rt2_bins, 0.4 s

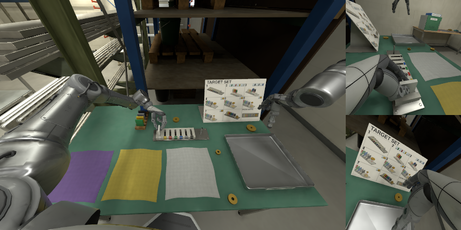R 594 -345 253, 0 0 -100, 99 -14 0, 104, tips 9 -10 133, 25 112 135, 7 113 135, -11 113 131. L 582 181 65, -64 -16 -75, -23 97 -1, 5, tips 17 -40 134, 26 -61 135, 7 -61 135, -11 -47 60. Base. Head 10 44. Camera 137 13 635, 70 13 -70, 18 -98 0

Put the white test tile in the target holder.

0 128 128 128 128 128 128 0 128 128 128 128 128 128 128 128 128 128 128 128 128 128 128 128 128 128 232 128 136 129 129 122 129 128 123 129 128 128 128 128 128 128 128 128
